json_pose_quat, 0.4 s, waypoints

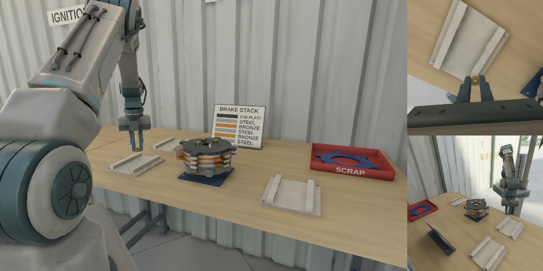R 360 514 94, 0 1 -100, 90 -43 0, 16. Base. Camera 89 -324 370, 55 79 -27, 82 -57 -2
{"arm": {"position": [0.360, 0.514, 0.094], "rotation": [0.003, -0.847, -0.532, -0.003], "gripper": 0.016}, "base": [0.000, 0.000, 0.000]}

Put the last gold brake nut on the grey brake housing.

{"arm": {"position": [0.419, 0.444, 0.135], "rotation": [0.001, -0.537, -0.844, 0.001], "gripper": 0.000}, "base": [0.000, 0.000, -0.001]}
